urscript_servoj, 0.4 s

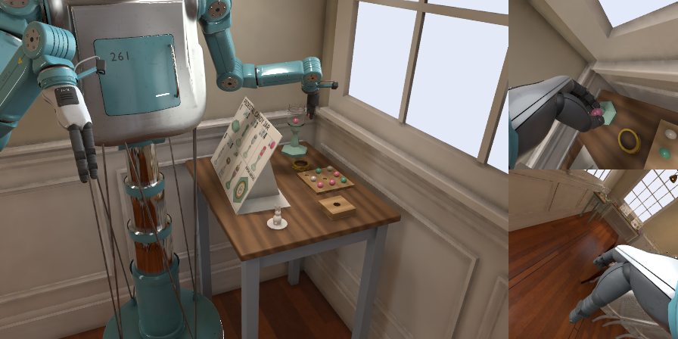R joints 32 26 -26 128 22 -109 38, 433 -189 1212, 0 0 -100, 100 0 0, 96, tips 15 -12 123, 21 106 124, 4 106 125. L joints -28 16 69 96 -4 -94 82, -58 671 1009, 0 0 -100, 84 -55 0, 15, tips 15 -32 124, 21 -62 126, 4 -62 125. Torso joints 542. Base. Camera 1203 -237 1559, -79 41 -46, 46 89 1
servoj([0.5650, 0.4539, -0.4502, 2.2303, 0.3824, -1.9075, 0.6589]) # right
rq_move(0) # right
set_thumb([0.015, -0.012, 0.123]) # right
set_index([0.021, 0.106, 0.124]) # right
set_middle([0.004, 0.106, 0.125]) # right
servoj([-0.4849, 0.2785, 1.2026, 1.6689, -0.0765, -1.6334, 1.4333]) # left
rq_move(215) # left
set_thumb([0.015, -0.032, 0.124]) # left
set_index([0.021, -0.062, 0.126]) # left
set_middle([0.004, -0.062, 0.125]) # left
set_torso([0.542])
set_base([0.000, 0.000, 0.0000])

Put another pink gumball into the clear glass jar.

servoj([0.5668, 0.4534, -0.4504, 2.2308, 0.3826, -1.9098, 0.6590]) # right
servoj([-0.6458, 0.2600, 1.3944, 1.6467, 0.0756, -1.5524, 1.2980]) # left
rq_move(253) # left
set_thumb([0.016, -0.040, 0.122]) # left
set_index([0.021, -0.057, 0.124]) # left
set_middle([0.004, -0.060, 0.124]) # left
set_base([0.000, 0.000, -0.0003])
